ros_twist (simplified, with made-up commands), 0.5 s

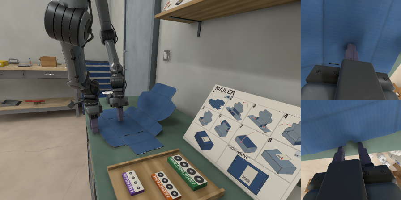R 3 -22 15, 6 -6 -100, 18 -98 7, 40. L 146 64 18, 6 -23 -97, -97 -23 0, 0. Base. Camera 5 -790 395, 33 90 -29, 94 -33 6

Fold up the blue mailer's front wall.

right_twist: {linear: {x: 0.002, y: -0.001, z: 0.009}, angular: {x: 0.22, y: -0.45, z: 0.12}}
right_gripper: {position: 0.040}
left_twist: {linear: {x: 0.000, y: 0.000, z: 0.000}, angular: {x: 0.00, y: 0.00, z: 0.00}}
left_gripper: {position: 0.000}
cmd_vel: {linear: {x: 0.000, y: 0.000}, angular: {z: 0.000}}
